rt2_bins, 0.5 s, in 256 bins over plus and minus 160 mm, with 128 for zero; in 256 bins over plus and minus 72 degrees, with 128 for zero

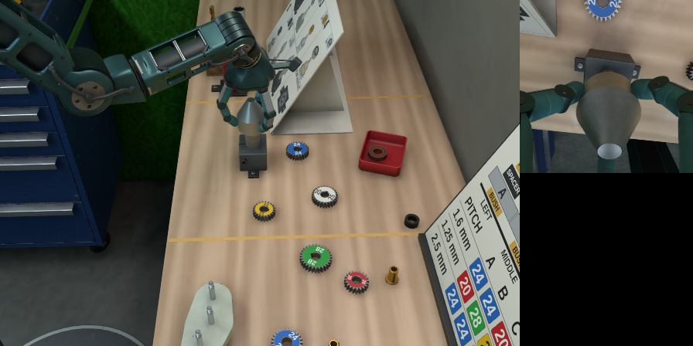R 585 35 119, 0 0 -100, -75 -66 0, 52, tips 0 -32 151, 31 18 151, -30 17 152. Base. Camera 182 -833 858, 32 66 -68, 89 -46 -3

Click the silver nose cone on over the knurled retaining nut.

0 128 128 128 128 128 128 152 128 99 139 162 148 146 95 147 146 128 128 128
